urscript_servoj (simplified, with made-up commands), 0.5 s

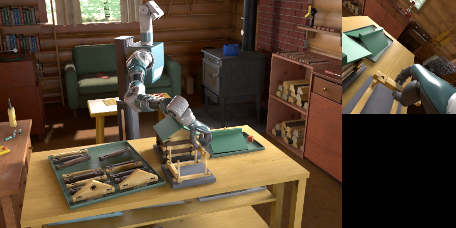R joints 45 63 -13 48 85 -84 -65, 527 -587 129, 0 0 -100, 82 57 0, 17, tips 15 30 124, 24 62 125, 6 63 125, -10 43 56, -22 42 51. Torso joints 685. Base. Camera 910 -2020 810, -32 89 -34, 94 33 -2
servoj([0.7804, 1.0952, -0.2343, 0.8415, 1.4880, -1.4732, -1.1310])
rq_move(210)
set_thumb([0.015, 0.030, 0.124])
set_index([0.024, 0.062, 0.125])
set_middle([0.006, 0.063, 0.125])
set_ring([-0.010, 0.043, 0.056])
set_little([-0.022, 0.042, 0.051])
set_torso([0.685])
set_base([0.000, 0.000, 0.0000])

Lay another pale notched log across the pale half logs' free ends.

servoj([0.7740, 1.0875, -0.2336, 0.8272, 1.4872, -1.4655, -1.1431])
rq_move(249)
set_thumb([0.018, 0.046, 0.119])
set_index([0.022, 0.053, 0.122])
set_middle([0.006, 0.056, 0.122])
set_little([-0.021, 0.041, 0.051])
set_base([0.000, 0.000, 0.0003])
